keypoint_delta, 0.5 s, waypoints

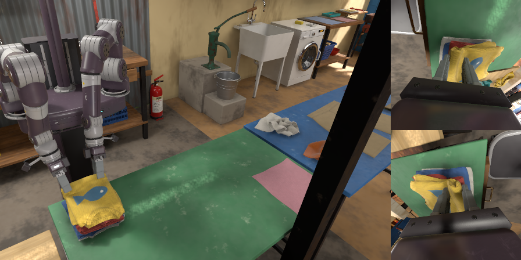R -450 799 779, 30 93 -20, -56 34 76, 32. L -348 797 861, 10 93 -35, 55 -35 -76, 32. Base. Camera 1709, 3 55 84, 100 -6 0

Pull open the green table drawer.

R492453505 L496453509500500499500500499 B500500500
